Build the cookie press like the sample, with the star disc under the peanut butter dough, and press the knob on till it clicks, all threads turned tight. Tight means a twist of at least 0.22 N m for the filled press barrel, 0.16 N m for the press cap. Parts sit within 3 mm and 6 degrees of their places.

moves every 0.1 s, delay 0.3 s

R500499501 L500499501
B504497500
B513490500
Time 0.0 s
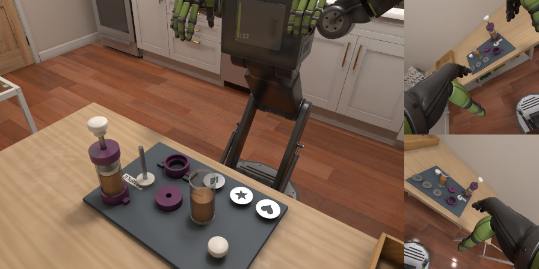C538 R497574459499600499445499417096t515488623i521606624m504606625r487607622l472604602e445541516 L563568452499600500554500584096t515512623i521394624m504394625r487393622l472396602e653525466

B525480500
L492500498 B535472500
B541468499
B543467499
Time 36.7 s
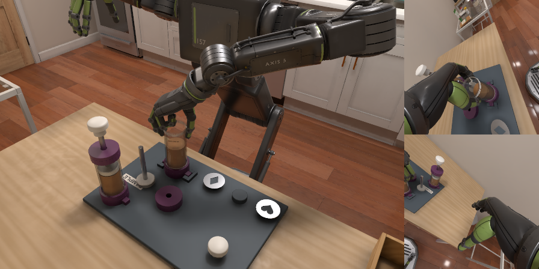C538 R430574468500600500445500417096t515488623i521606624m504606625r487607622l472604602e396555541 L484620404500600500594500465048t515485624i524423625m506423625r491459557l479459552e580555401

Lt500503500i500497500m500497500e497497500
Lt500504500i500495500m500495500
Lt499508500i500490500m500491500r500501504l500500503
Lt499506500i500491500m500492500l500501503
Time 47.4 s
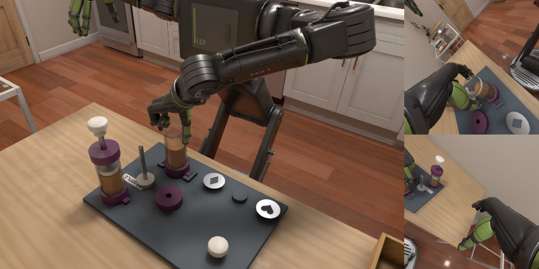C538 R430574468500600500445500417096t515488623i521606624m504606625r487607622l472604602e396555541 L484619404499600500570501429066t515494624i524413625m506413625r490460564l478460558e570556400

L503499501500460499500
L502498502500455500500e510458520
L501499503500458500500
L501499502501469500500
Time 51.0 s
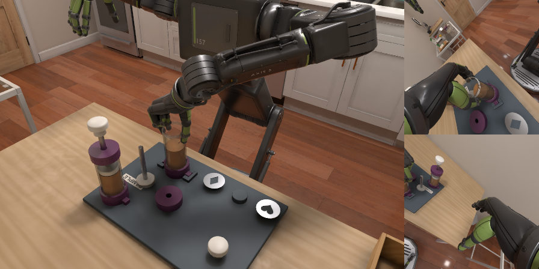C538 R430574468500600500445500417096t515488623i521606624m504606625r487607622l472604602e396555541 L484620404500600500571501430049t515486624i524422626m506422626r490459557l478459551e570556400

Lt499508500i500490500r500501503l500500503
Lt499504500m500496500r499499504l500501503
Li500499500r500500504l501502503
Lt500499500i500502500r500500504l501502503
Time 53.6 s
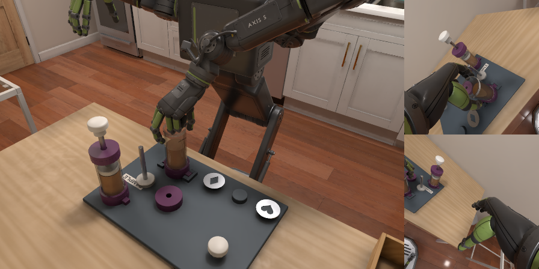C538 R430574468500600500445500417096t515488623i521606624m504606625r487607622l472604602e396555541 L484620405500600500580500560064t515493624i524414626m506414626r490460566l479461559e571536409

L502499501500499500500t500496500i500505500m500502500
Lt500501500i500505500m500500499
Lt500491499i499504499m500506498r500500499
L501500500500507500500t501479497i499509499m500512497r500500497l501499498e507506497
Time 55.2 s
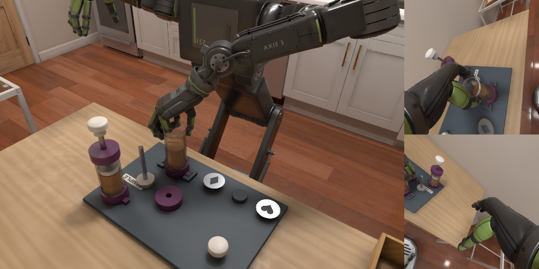C538 R430574468500600500445500417096t515488623i521606624m504606625r487607622l472604602e396555541 L484620404500600500600500508048t516485625i524423626m506422626r491460558l479459553e580548404

L500499500500518501500e493503497
L501498500500519501500
L501499500499519500500r500498499e492510495
L501499500499518500500e488504497
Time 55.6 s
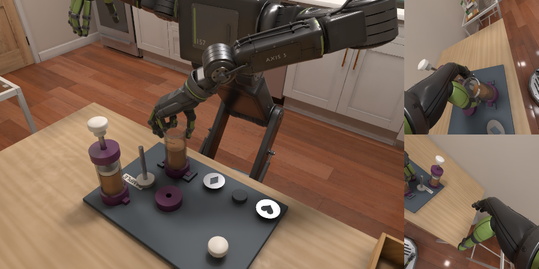C538 R430574468500600500445500417096t515488623i521606624m504606625r487607622l472604602e396555541 L484620404500600500598500480048t515485625i524423626m506422626r490459557l478459552e579552403

L501499500500518500500
L501499500500519500500e487506496
L500499500499519500500e485501498
L500499500499517500500t497475495i500512498m500513497e484498499
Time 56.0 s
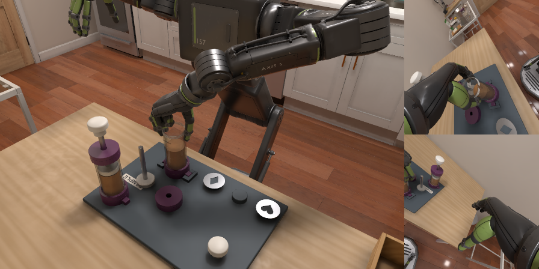C538 R430574468500600500445500417096t515488623i521606624m504606625r487607622l472604602e396555541 L484620404500600500588500453048t516485625i524423626m506422626r490457556l478458551e576554401

L501499501500500500500t497491499i500504499m500504499e499500500
Lt496501500i500499500m500498500
Lt497503500i500497500m500496500
Lt498505500i500495500m500495500
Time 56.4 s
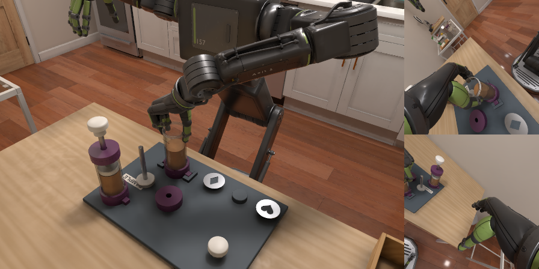C538 R430574468500600500445500417096t515488623i521606624m504606625r487607622l472604602e396555541 L484620403500600500573500432048t521486625i523423625m506423626r490457556l478458551e570555400

Lt497509500i500490500m501490500r500502504l501502502
Lt497505500i500491500m501493500l500501503
Li500496500m500497500r500502507l500502505
Li500501500r500500504
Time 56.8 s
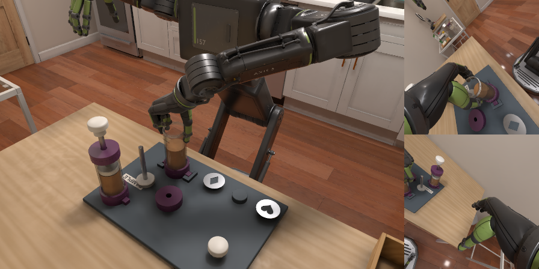C538 R430574468500600500445500417096t515488623i521606624m504606625r487607622l472604602e396555541 L484620404500600500577500436056t518489625i523419625m506419626r490457556l478458551e572556400

Lt499499500r500500502
L501496501i500502500m500501499r500500502l501500502
L501485501
L501477500500496500500r500500502l500500502
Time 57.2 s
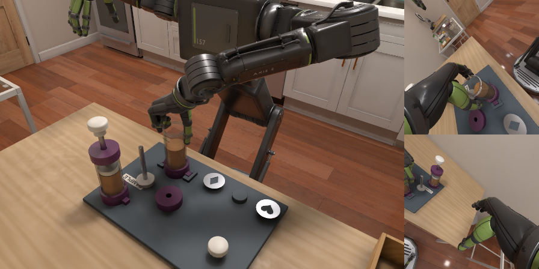C538 R430574468500600500445500417096t515488623i521606624m504606625r487607622l472604602e396555541 L484620403500600500577500436068t516494625i523411626m506412626r490459562l478460556e572556400

L501477500500484500500r500500502
L501481501500472499500t500494500i500508500m500508500l500500501
L502486501500465500500t500490500i500511500m500512500
L502492501500463500500t500490500i500511500m500512500
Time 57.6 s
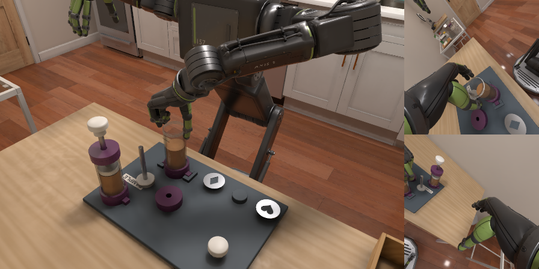C538 R430574468500600500445500417096t515488623i521606624m504606625r487607622l472604602e396555541 L484615403500600500578500438065t515494625i523413626m506413625r490459564l479461558e573553401

L502494501501464500500t500490500i500511500m500511500e503465521
L501494501501468500500t500490500i500506500m500505500e499470519
L500496501500477500500t500501500i500502500m500501500e496479514
L500497501500485500500t501492498i500506499m500506499r500500499l501500499e496487509
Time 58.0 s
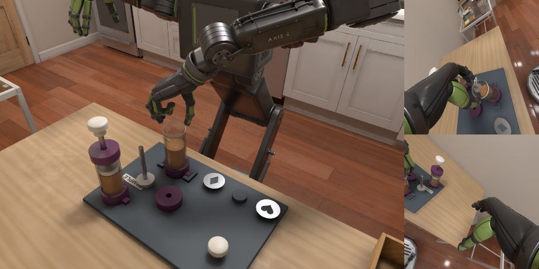C538 R430574468500600500445500417096t515488623i521606624m504606625r487607622l472604602e396555541 L484609403500600500598500482046t515485625i523423626m506424625r490459566l478461559e579540408

Lt500496499i500502500m500502500r500501500l501500500
L502499501500498500500t501485497i500506498m500505498r500500499l500500499
Lt499501500i500498500m500498500r500500501l500500501
L501499501m500498501
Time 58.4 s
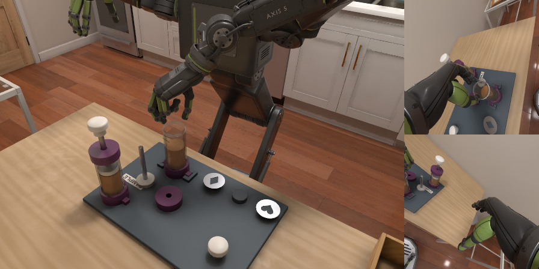C538 R430574468500600500445500417096t515488623i521606624m504606625r487607622l472604602e396555541 L484607403500600500598500519033t515478625i523431625m506431625r490459566l479461559e578531414

Li500497501
L502499500t500502501 B500500498
L504499499500499500500 B500500496
L506499499 B500500494
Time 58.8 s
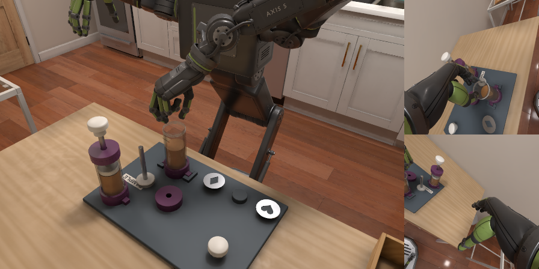C538 R430574468500600500445500417096t515488623i521606624m504606625r487607622l472604602e396555541 L484607403500600500598500521026t515473624i523432625m506432625r490460566l479461559e578530415

L508499499500498500500 B500500492
L510499498500497500500 B500500489
L511499497500497500500 B500500487
L512499497500497500500 B500500485
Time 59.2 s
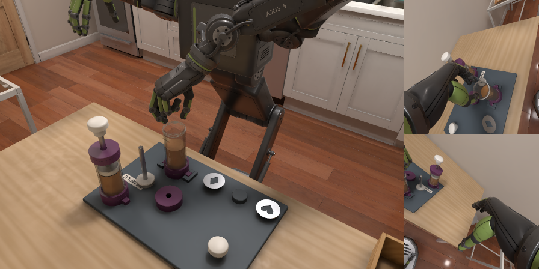C538 R429574469500600500444500417096t515488623i521606624m504606625r487607622l472604602e396555542 L484607403500600500598500521029t515475624i523431625m506431625r490460566l479461560e578530414

L514499496500497500500 B500500483
L515499495500497500500 B500500482
L516500495500496500500 B500500481
L517499495500496500500 B500500479
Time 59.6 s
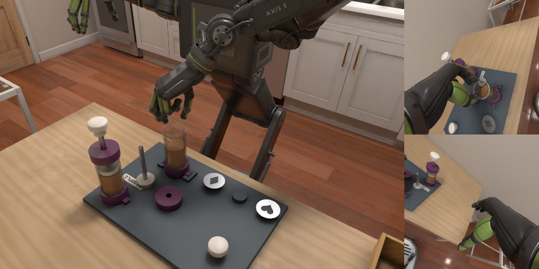C538 R428574473500600500441500419096t515488623i521606624m504606625r487607622l472604602e398555547 L484607403500600500598500521029t515475624i523431625m506431625r490460566l479461560e578530414

L518498495500496500500 B500500478
L518499495500495500500 B500500478
L518499495500495499500 B500500477
L518499495500496499500 B500500477
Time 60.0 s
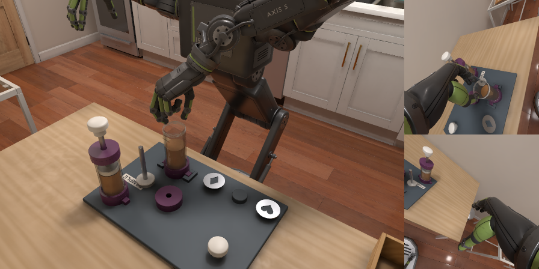C538 R426574478500600500436500423096t515488623i521606624m504606625r487607622l472604602e400555555 L484607403500600500598500521029t515475624i523431625m506431625r490460566l479461560e579530412

L518499495500495500500 B500500477
L519499495500495500500 B500500478
L519499495500496500500 B500500478
L517499495500496500500 B500500478
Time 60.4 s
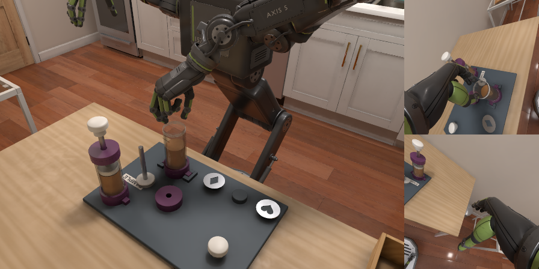C538 R423574485500600500431500428096t515488623i521606624m504606625r487607622l472604602e403555563 L484607403500600500598500521029t515475624i523431625m506431625r490460566l479461560e579532409

L516499495499496500500 B500500479
L515499496499496500500 B500500481
L515499496500496500500 B500500482
L513499496500497499500 B500500484
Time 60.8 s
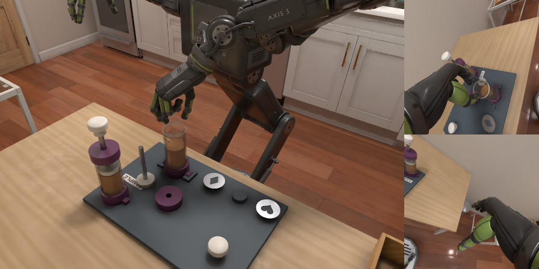C538 R422574492500600500426500433096t515488623i521606624m504606625r487607622l472604602e407555571 L484607403500600500598500521029t515475624i523431625m506431625r490460566l479461560e580535407

L512499497500497499500 B500500486
L510499498500498500500 B500500488
L508499498500498500500 B500500490
L506499498 B500500492
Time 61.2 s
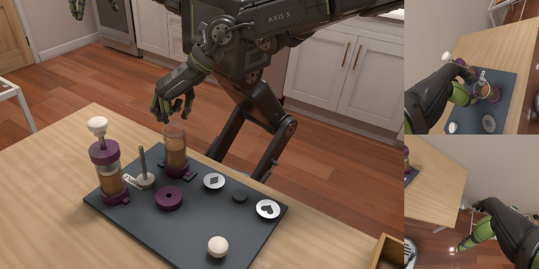C538 R421574498500600500422500437096t515488623i521606624m504606625r487607622l472604602e410555578 L484607403500600500598500521029t515475624i523431625m506431625r490460566l479461560e581537405

L505499499500499500500 B500500494
L503499500 B500500496
hold
hold
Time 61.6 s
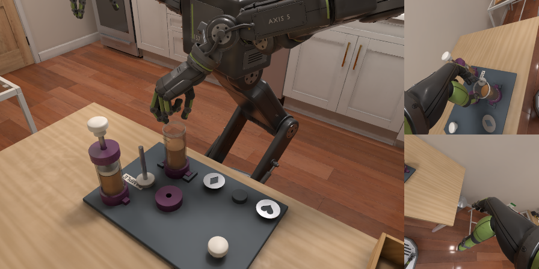C538 R420574501500600500420500439096t515488623i521606624m504606625r487607622l472604602e412555581 L484607403500600500598500521029t515475624i523431625m506431625r490460566l479461560e582540404

L500499500500499500500
L497498499500493500500
L493498498500485500500
L488500496500476499500
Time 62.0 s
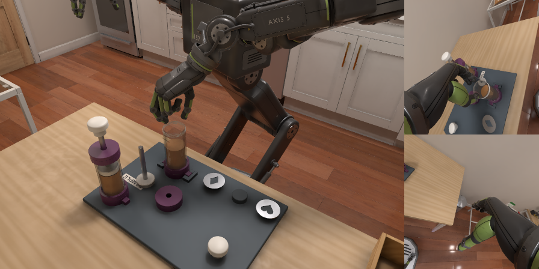C538 R420574502500600500420500440096t515488623i521606624m504606625r487607622l472604602e413555582 L484607403500600500598500521029t515475624i523431625m506431625r490460566l479461560e582540404

L484502495500469499500e461470508
L481502494500465500500e459488495
L481502492500463500500e459502486
L482502490500463500500e456507485
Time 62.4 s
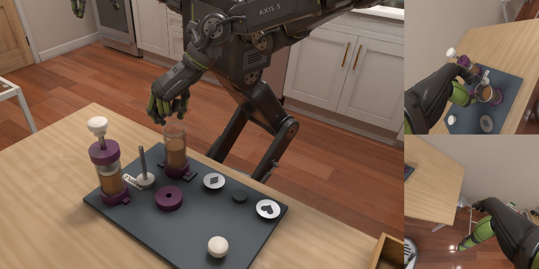C538 R420574502500600500420500440096t515488623i521606624m504606625r487607622l472604602e413555582 L481607402500600500591500542029t515475624i523431625m506431625r490460566l479461560e575531407

L482502491500463501500e453510487
L482502492500464501500e453512489
L483502493500466500500e456515492
L487503494500472500500e463517493
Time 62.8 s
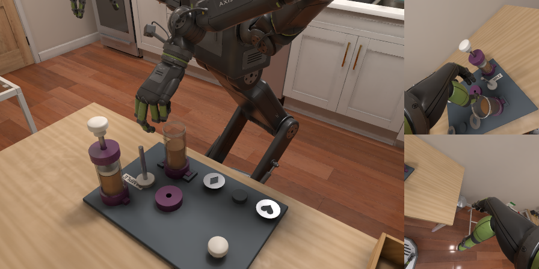C538 R420574502500600500420500440096t515488623i521606624m504606625r487607622l472604602e413555582 L473608398501600500556499583029t515475624i523431625m506431625r490460566l479461560e556529403

L491506496500480500500e473518493
L495508497500488500500e482513495
L499510499500494500500e488508498
L500510500
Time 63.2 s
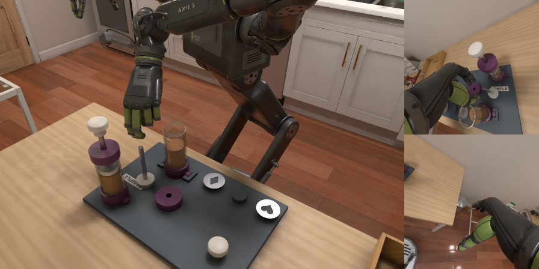C538 R420574502500600500420500440096t515488623i521606624m504606625r487607622l472604602e413555582 L465609395500600500509500600029t515475624i523431625m506431625r490460566l479461560e537536399

L501510500500499500500
hold
L501501500
hold
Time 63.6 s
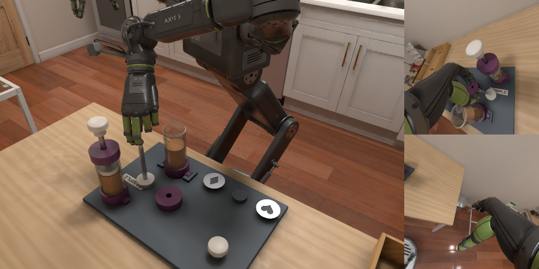C538 R420574502500600500420500440096t515488623i521606624m504606625r487607622l472604602e413555582 L463614394500600500497500600029t515475624i523431625m506431625r490460566l479461560e531540397

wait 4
L501498500
hold
hold
hold
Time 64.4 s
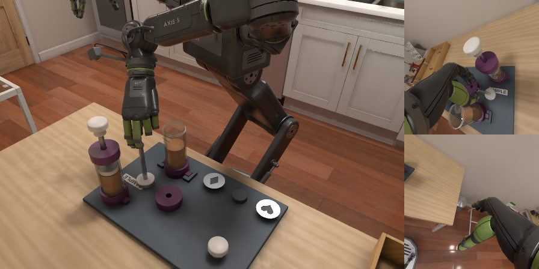C538 R420574502500600500420500440096t515488623i521606624m504606625r487607622l472604602e413555582 L463616394500600500496500600029t515475624i523431625m506431625r490460566l479461560e530540397

L503506499499500501500
L504514498
L504517499
L502516500t500494500i500505500m500505500
L501513501
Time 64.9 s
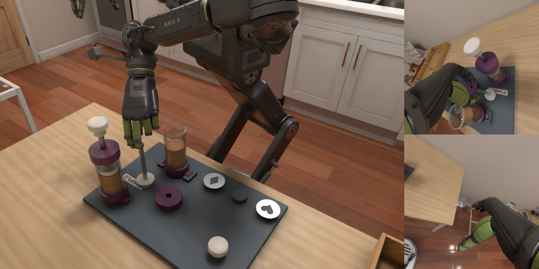C538 R420574502500600500420500440096t515488623i521606624m504606625r487607622l472604602e413555582 L464616394500600500496500600029t515475624i523431625m506431625r490460566l479461560e531540397

L501508501t500495500i500505500m500505500
L501504501i500501500m500501500
Lt501494498i500503499m500504498r500500498l500500499
L501499500t500497499i500502499m500502499r500500499l500501500
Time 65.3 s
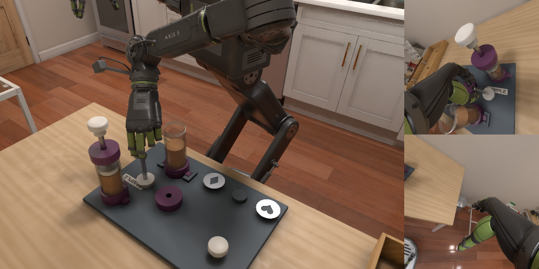C538 R420574502500600500420500440096t515488623i521606624m504606625r487607622l472604602e413555582 L464624393500600499496501600021t515471625i523435625m506435626r490460566l479461560e529543396

Lt500494498i500504499m500504499r500500498l500500498
Lt499499501i500503501m500503501r500500501l500500501
Lm500503501
Lt500500501i500503501m500503501
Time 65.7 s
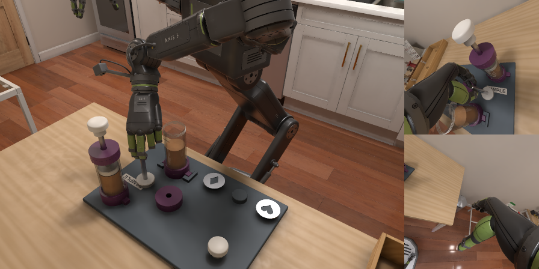C538 R420574502500600500420500440096t515488623i521606624m504606625r487607622l472604602e413555582 L464625394500600499496501600012t516466623i523438625m506439624r490460565l479461559e528544396

Lt500496500i500505500m500505500
Li500506500m500505500
Lt500501500i500504500m500505500
Lt501494498i499503498m500502498l500500499
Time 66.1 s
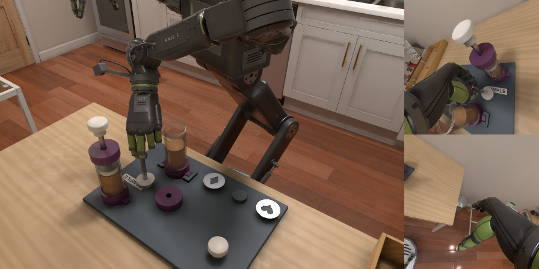C538 R420574502500600500420500440096t515488623i521606624m504606625r487607622l472604602e413555582 L464625393500600499496501600008t515465624i524441626m506442625r490460566l478461560e528544396

Lt501488496i499504497m500503497r500500497l501500497
Lt502483494i499506497m500504497
Lm500506497r500500497l501499497
Lt502487495m499506497r500500497l501500497
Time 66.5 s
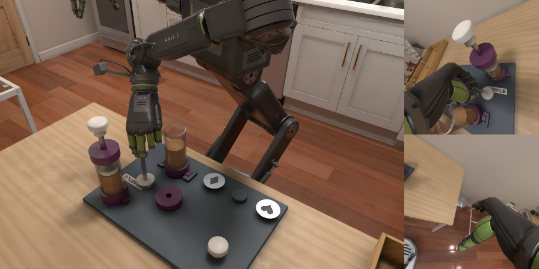C538 R420574502500600500420500440096t515488623i521606624m504606625r487607622l472604602e413555582 L464625393500600499496501600005t515466625i524445626m506446626r490460566l478461560e528544396

Lt501488496i497508497l500500498
Lr500500497l500500498
hold
L501497500t502488496r500500497l500499498
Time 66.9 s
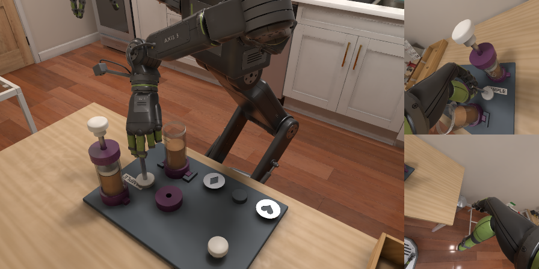C538 R420574502500600500420500440096t515488623i521606624m504606625r487607622l472604602e413555582 L464625393500600499496501600002t515462624i525444625m506445625r490460562l479460556e528544396

L501489500
L501478500
L501466500m500504498r499499498l500499498
L501457500e513486505
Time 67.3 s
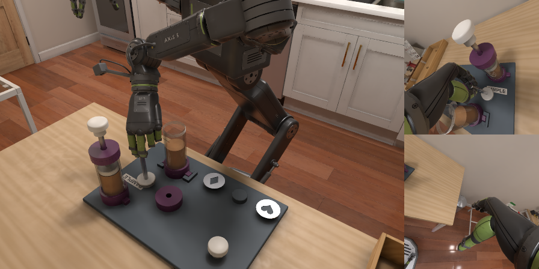C538 R420574502500600500420500440096t515488623i521606624m504606625r487607622l472604602e413555582 L464625393500600499496501600002t515462624i524444626m506446624r491460559l479460554e529544396

L501453501e513486506
L502452501r500498499e512485508
L505453502500501500500e514485508
L510456505500504500500e518486507
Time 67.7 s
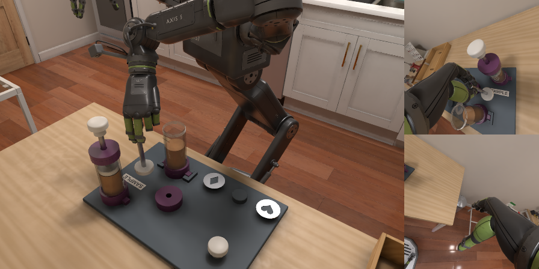C538 R420574502500600500420500440096t515488623i521606624m504606625r487607622l472604602e413555582 L464611393499600499496501600002t515462624i524444626m506446624r490459557l478459551e533538398

L522466512500509499500e529491503
L534477518500512499500e538499499
L536487519500513500500
L532495516500511500500
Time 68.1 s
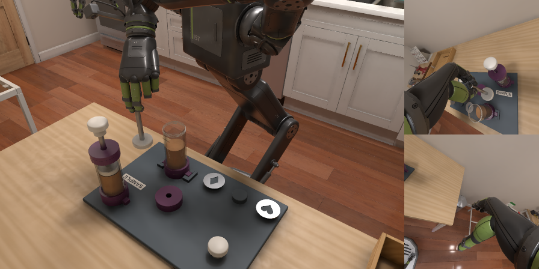C538 R420574502500600500420500440096t515488623i521606624m504606625r487607622l472604602e413555582 L466591395499600500499500600002t515462624i524444626m506446624r490457556l478459551e540532401

L522500512500508500500
L512502507500505500500
L505504504
L502505502501501499500
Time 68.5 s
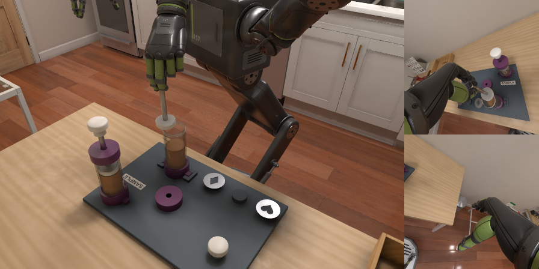C538 R420574502500600500420500440096t515488623i521606624m504606625r487607622l472604602e413555582 L480585402500600500517500599002t515462624i524444626m506446624r490457556l478459551e557533400

hold
L502500500
hold
hold
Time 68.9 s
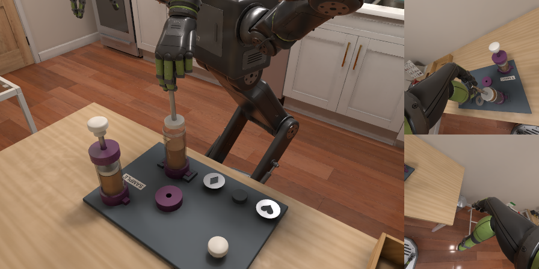C538 R420574502500600500420500440096t515488623i521606624m504606625r487607622l472604602e413555582 L483586404500600500522500598002t515462624i524444626m506446624r490457556l478459551e560534400

L500499501
L499500501
L498502500
L499503500
